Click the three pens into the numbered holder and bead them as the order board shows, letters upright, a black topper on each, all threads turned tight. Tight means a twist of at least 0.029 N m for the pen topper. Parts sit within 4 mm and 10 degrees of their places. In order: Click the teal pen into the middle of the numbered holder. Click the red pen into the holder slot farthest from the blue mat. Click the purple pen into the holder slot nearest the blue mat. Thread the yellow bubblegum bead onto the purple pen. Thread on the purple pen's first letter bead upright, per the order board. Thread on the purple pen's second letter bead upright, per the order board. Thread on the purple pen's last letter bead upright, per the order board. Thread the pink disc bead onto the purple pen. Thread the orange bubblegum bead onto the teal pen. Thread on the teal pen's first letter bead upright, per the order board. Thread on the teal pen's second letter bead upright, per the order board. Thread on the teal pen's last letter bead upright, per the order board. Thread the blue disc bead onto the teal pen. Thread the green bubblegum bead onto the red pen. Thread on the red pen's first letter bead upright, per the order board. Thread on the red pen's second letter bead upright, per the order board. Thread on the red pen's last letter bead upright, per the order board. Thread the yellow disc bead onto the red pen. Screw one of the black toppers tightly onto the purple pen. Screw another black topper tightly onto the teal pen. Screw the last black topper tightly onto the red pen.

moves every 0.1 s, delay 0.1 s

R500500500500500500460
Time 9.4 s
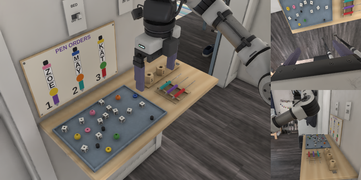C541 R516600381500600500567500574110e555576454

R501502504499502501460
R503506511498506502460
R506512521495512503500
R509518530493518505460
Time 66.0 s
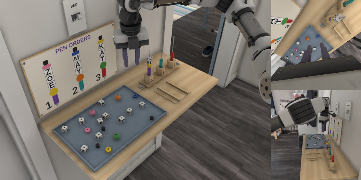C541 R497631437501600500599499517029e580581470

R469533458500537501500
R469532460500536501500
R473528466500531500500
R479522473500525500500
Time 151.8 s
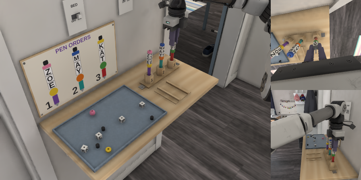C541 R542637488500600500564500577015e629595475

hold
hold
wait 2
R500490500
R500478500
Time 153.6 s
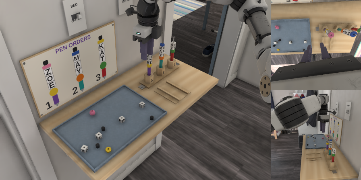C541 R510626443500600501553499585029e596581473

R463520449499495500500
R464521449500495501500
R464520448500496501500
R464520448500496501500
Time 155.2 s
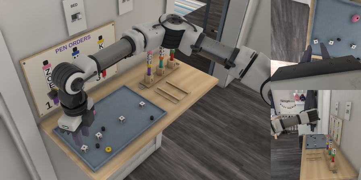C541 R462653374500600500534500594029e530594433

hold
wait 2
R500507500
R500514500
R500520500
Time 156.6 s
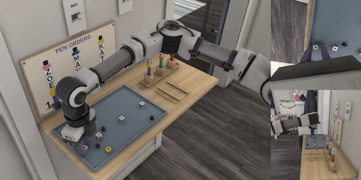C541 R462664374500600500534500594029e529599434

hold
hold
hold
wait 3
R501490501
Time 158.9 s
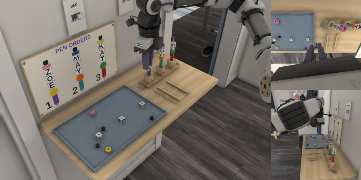C541 R515630440500600500553500585015e597583474

R534488557500505500500
R532488557500505500500
R531490557501504499500
R528492554501504499500
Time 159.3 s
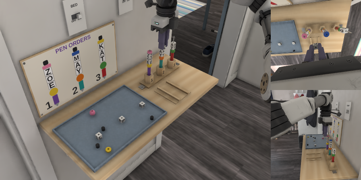C541 R530624465500600500559501581015e617585475

R525493549500504500500
R518496537500503500500
R511498523
R505499511
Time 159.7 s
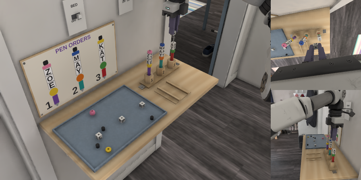C541 R540621485500600499563501578015e626587474

hold
hold
hold
hold
hold
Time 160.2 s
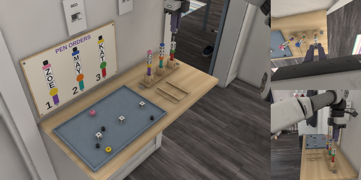C541 R542621488500600500563500577015e627587474

hold
R500506500
R500513499
R500516499
R499516500e502505501
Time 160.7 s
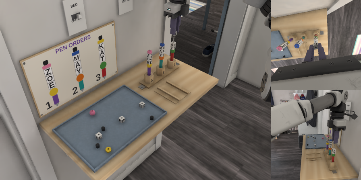C541 R542624488500600500563500577015e627588474

R500518500e503506501
R500518500e503507501
R500511500
hold
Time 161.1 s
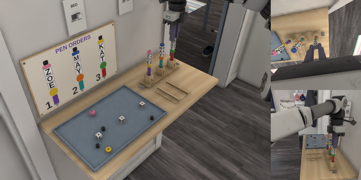C541 R541632488500600500563500577015e628591475

hold
R500500500
R500501500500501500514
hold
R500500500
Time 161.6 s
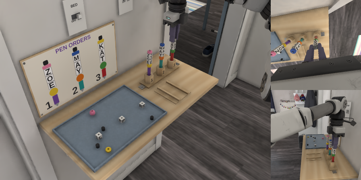C541 R541632488500600500564500577015e629592475

hold
hold
hold
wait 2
R500490499
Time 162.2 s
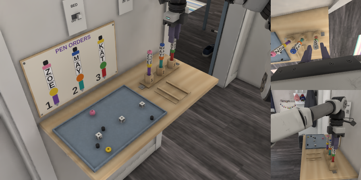C541 R541632488500600500564500577029e629592475

R498479496
R492468486
R486462474
R479467461
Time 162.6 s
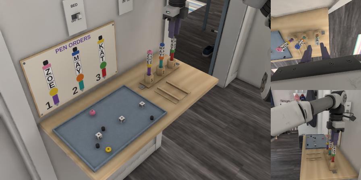C541 R540624485500600500564500577029e627587474

R474478451500501500500
R471495446
R470509445500501500500
R471519446e468494500
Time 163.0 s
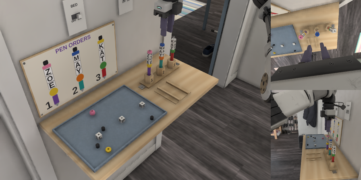C541 R528615462500600501565500576029e612579473

R472523447500501500500e466495499
R472525447
R471525447499501501500e454513501
R471525447499501501500e451516499
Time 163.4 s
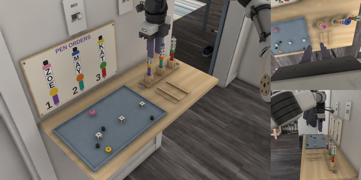C541 R517624441501600501566499575029e600577472

R472525447499501500500e450509493
R472524446
R472524446500501501500
R471525447
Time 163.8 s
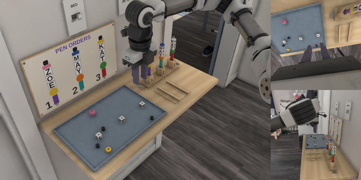C541 R504634418501600500567499574029e578581469

R471524447499501501500
R471524448
R472524448500501500500
R474522451
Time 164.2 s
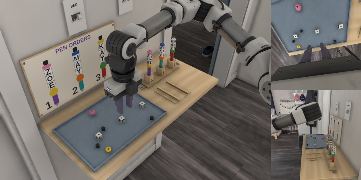C541 R492645394500600500568500573029e555584458

R477520457500501501500
R482515469
R488509481
R494504491
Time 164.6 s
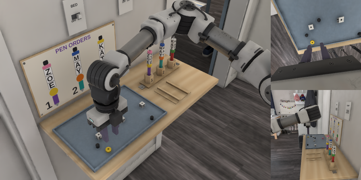C541 R482654376500600501569499572029e540588444

hold
hold
hold
hold
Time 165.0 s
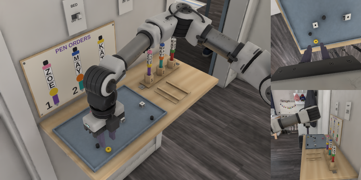C541 R481655373500600501569500572029e538589443

hold
hold
R500507501
R500514501
R500519500
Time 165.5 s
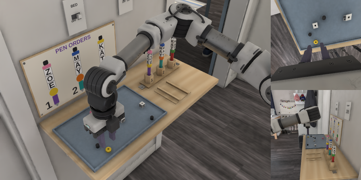C541 R481657374499600501569500572029e538590443

R500521500
R500518500
R500513500
R500506500
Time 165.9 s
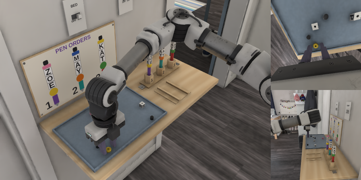C541 R481665374500600500569500572029e537594443

R500502500
hold
R500500500500500500471
hold
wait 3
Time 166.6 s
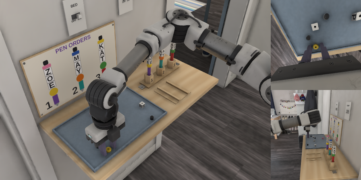C541 R481666374499600501569500572029e537594443

hold
hold
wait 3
R500491501
R502481504
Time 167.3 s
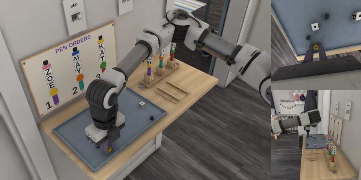C541 R481666374499600501569500572017e537594443

R508475516
R516474529
R522476541500499500500
R526479549
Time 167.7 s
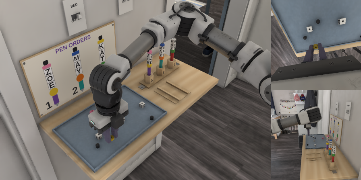C541 R484656380499600501569500572017e543589449

R528481553500499499500
R529481553500499499500
R528482553500499499500
R528482553500499499500
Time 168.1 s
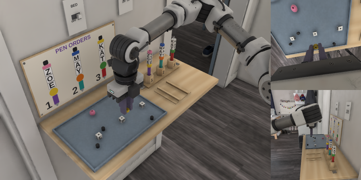C541 R496647403499600500568501574017e563585464

R528481553
R528481553e552495514
R528481553500499500500
R528481553
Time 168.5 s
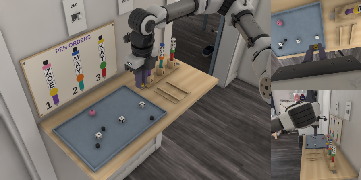C541 R508639426499600500567501574017e586584472

R528481553501499499500
R528482553501499499500
R527482553
R527483553500499500500
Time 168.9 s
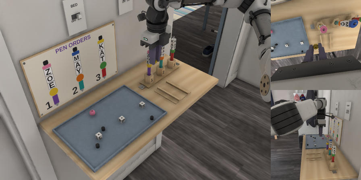C541 R521630449499600500566500576017e607584475

R528486554
R529489553501499499500e529502497
R527492549501499499500e524500496
R523495544
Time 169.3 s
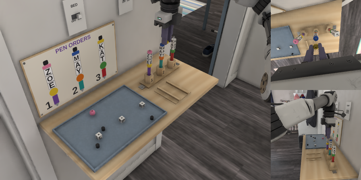C541 R533624473500600500564500576017e621586475

R517498533
R510500521500499500500
R505500510
hold
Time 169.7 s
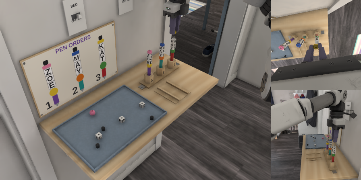C541 R541623487500600500564500577017e627588474

hold
hold
hold
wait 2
R500505499
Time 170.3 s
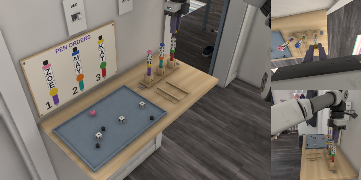C541 R542623488500600500563500577017e627588474

R500510499
R500512499
R500511500
R500510500
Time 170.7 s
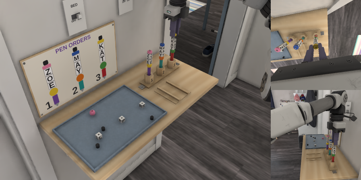C541 R542627488500600500563500577017e628590474

R500510500
R500507500
hold
hold
